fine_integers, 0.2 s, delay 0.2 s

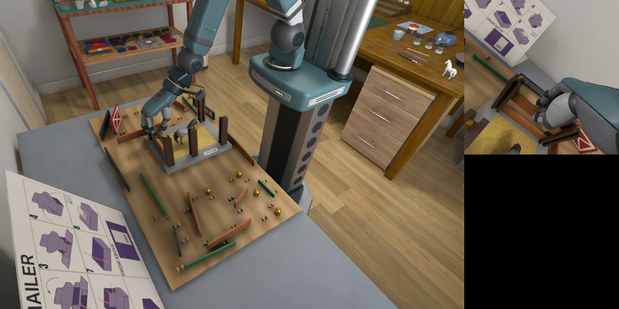R 565 19 102, 10 3 -99, 99 -4 10, 0, tips 15 38 124, 23 53 125, 7 54 125. Base. Camera 766 656 653, -44 -56 -70, -82 57 6
56547,1859,10213,22263,21464,1437,24,1528,3822,12370,2310,5317,12541,672,5374,12462,0,0,0

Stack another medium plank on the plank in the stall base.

56542,1861,7634,22265,21445,1446,0,1702,5525,11727,2145,4367,12153,570,4637,12079,0,0,5
